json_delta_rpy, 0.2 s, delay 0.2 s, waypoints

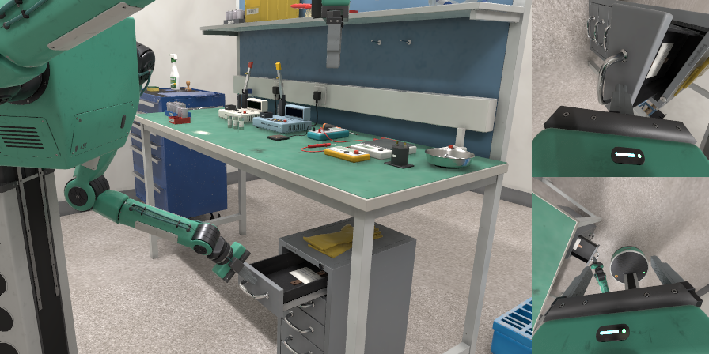R 615 22 1238, 0 0 -100, 0 -100 0, 110. L 388 322 580, 59 31 -74, 52 55 65, 0. Camera 645 -849 1256, -17 94 -28, 98 18 0

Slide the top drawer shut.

{"right": {"position": {"x": 0.2, "y": 1.1, "z": 0.1}}, "left": {"position": {"x": 35.1, "y": 35.8, "z": 0.1}, "rotation": {"roll": 0.2, "pitch": -0.2, "yaw": 0.1}}}
